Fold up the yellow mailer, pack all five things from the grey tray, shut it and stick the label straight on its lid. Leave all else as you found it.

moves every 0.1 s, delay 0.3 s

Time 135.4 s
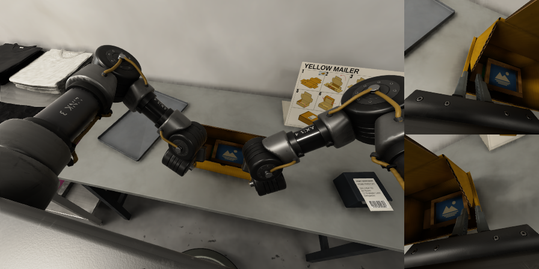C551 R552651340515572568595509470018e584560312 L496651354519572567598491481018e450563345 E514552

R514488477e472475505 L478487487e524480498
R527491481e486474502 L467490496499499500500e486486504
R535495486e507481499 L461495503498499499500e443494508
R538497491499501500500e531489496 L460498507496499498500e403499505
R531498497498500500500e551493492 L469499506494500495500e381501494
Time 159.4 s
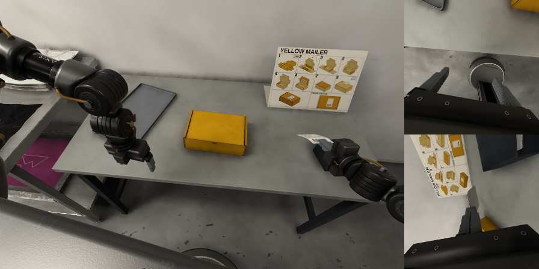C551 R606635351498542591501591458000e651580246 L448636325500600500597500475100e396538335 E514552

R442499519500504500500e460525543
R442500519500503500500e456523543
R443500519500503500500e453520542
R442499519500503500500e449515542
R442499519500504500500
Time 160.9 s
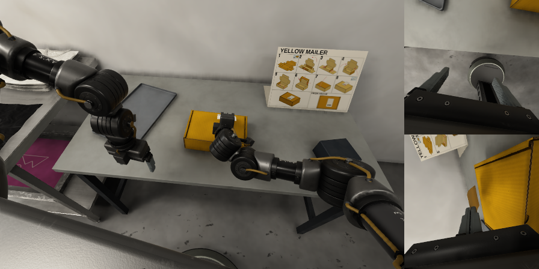C551 R524635379513542590494591458000e583602296 L448637325500600500597500475100e396538335 E514552

R500501501
R500510502
R500520502500501500500
R501524498
R500522494500501500500
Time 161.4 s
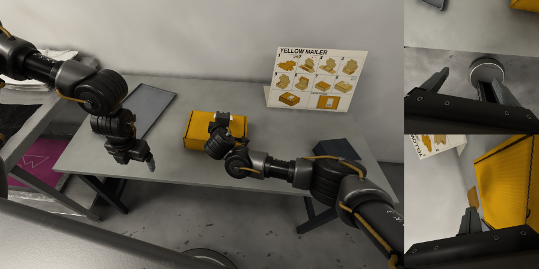C551 R522635379513542590494591458000e581603297 L448636325500600500597500475100e395538335 E514552

R500520491
R498519491
R499518492
R499517494
R500516496
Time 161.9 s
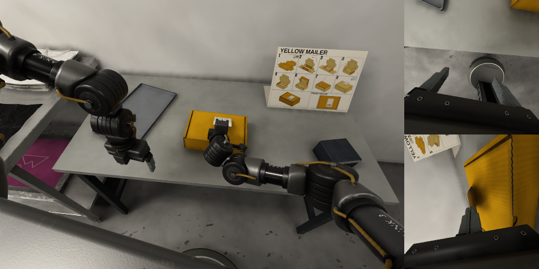C551 R522645378515542590493591459000e578606295 L448637325500600500597500475100e396538335 E514552

R500514498
R500509499
hold
hold
R500499500
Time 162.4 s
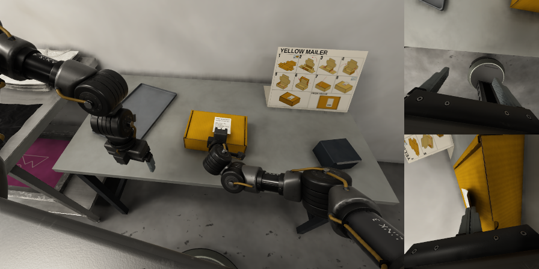C551 R522653376515542590493591459000e576609292 L448637325500600500597500475100e396538335 E514552

hold
hold
hold
R500498500500500500514
R500497499
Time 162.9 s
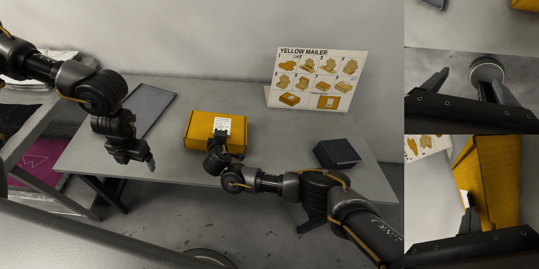C551 R522654376515542590493591458000e576610292 L448637325500600500597500475100e396538335 E514552

R500496499
R499497497
R498495491
R497495485
R498493484497500500500
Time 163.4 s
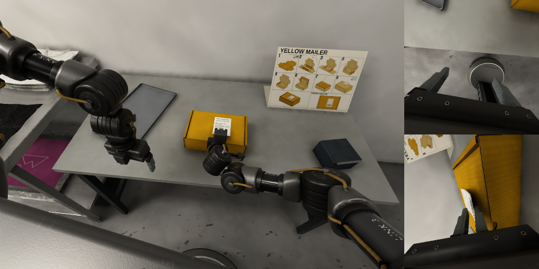C551 R521653375515542589493591458014e576609292 L448637325500600500597500475100e396538335 E514552

R498491490494500501500
R499489501489500502500
R501491512484500503500
R504499518482500503500
R505510516484500503500
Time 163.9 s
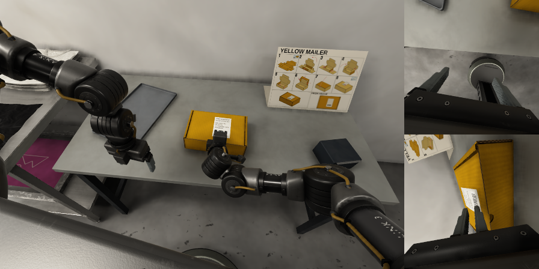C551 R520650370514545588493589455014e578608294 L448637325500600500597500475100e396538335 E514552

R503517509490500502500
R501517504
R500510501
R500503501500500500500
R501493505
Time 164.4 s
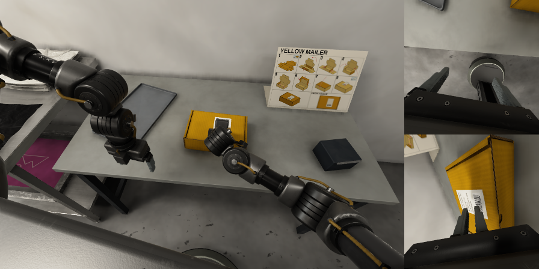C551 R522651376512566574489575435014e573618285 L448637325500600500597500475100e396538335 E514552

R502487512
R504489523
R504497529
R504507523
R502512511
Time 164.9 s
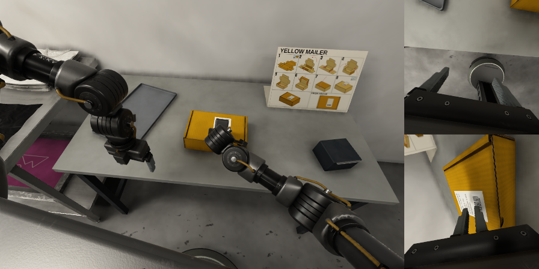C551 R522651378512567573489574434014e572618285 L448637325500600500597500475100e396538335 E514552

R501510502
R500503500
R501493505
R502487512
R503488523
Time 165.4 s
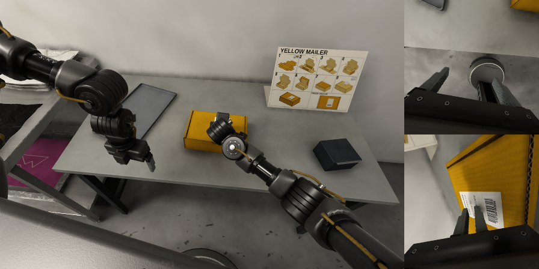C551 R524654387512567573489574434014e567616288 L448637325500600500597500475100e396538335 E514552

R504497528
R504507523
R502512511
R501510503
R501503500
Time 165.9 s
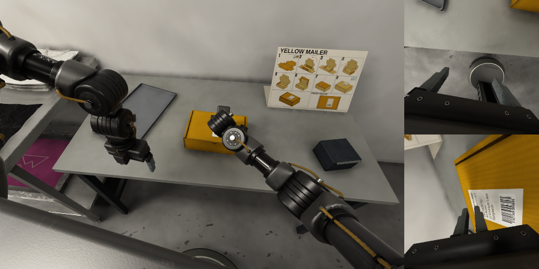C551 R525650394512567573489574434014e564612291 L448637325500600500597500475100e396538335 E514552

R501494499
R501487499
R500488500
hold
R500499500
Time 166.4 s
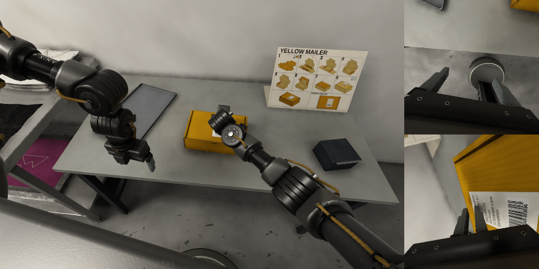C551 R525653397512567574489575434014e561610293 L448636325500600500597500475100e396538335 E514552

hold
hold
R502484492500500500540
R505469483500500500540
R512463477500500500540
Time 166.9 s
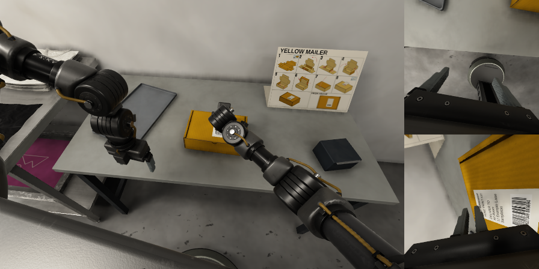C551 R525650397512567574489574434014e562610293 L448637325500600500597500475100e396538335 E514552

R520469476500500500535
R530476476
R537482475
R542486474
R544486474
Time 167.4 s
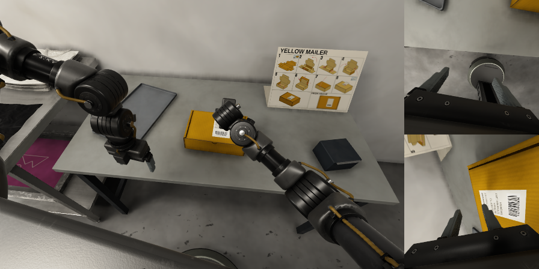C551 R529638390512567574489575434054e571613290 L448637325500600500597500475100e396538335 E514552

R545486473
R544486473
R544487473
R541488475
R529492483
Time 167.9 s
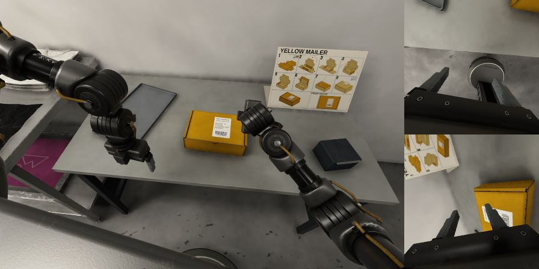C551 R548630378512567574489575434060e586620279 L448637325500600500597500475100e396538335 E514552

R513496493
hold
hold
hold
hold
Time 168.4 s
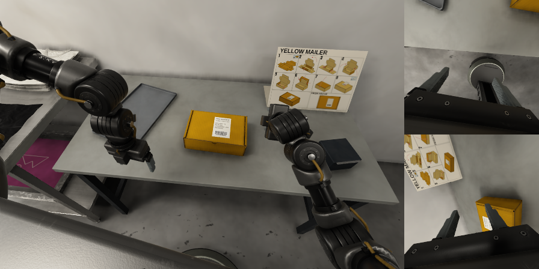C551 R563625368511567574489575434060e588628268 L448636325500600500597500475100e396538335 E514552

hold
hold
hold
hold
hold
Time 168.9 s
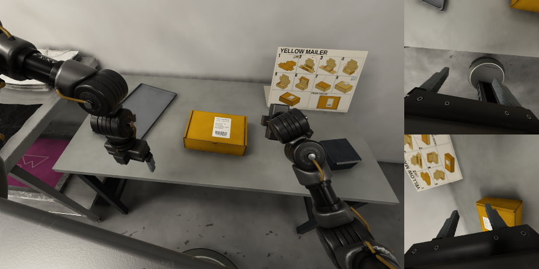C551 R563625368512567574489575434060e588628268 L448636325500600500597500475100e396538335 E514552

hold
hold
hold
hold
hold
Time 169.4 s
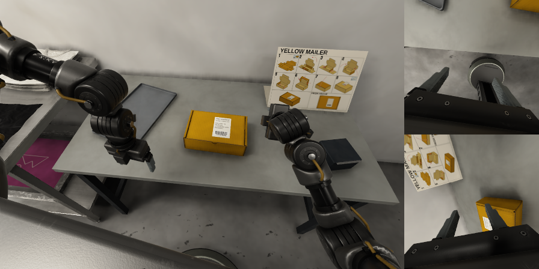C551 R563625368512567574489575434060e588628268 L448637325500600500597500475100e396538335 E514552

hold
hold
hold
hold
hold
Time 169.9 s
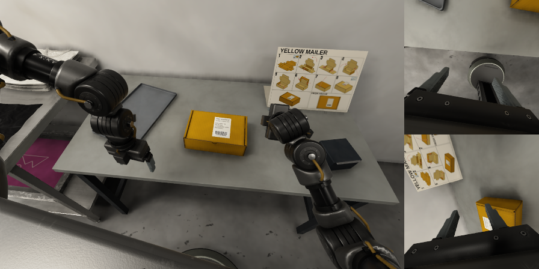C551 R563625368512567574489575434060e588628268 L448637325500600500597500475100e396538335 E514552

done
